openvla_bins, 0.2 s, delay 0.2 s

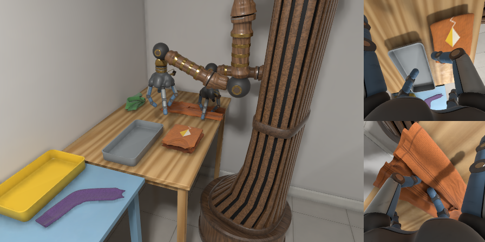R 177 -68 1759, -2 88 47, -94 -18 29, 30, tips 0 -25 178, 145 0 158, 0 25 179, -146 0 158. L -106 -94 1426, -1 88 47, 98 -7 17, 54, tips 0 37 179, 146 0 158, 0 -37 178, -142 0 161. Base. Camera 1580, 2 -88 -47

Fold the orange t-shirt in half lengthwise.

134 129 126 128 128 128 40 128 127 129 128 128 128 128 128 128 128 128 128 128 128 128 128 128 128 71 128 128 128 128 128 128 128 128 128 128 128 128 128 128 128
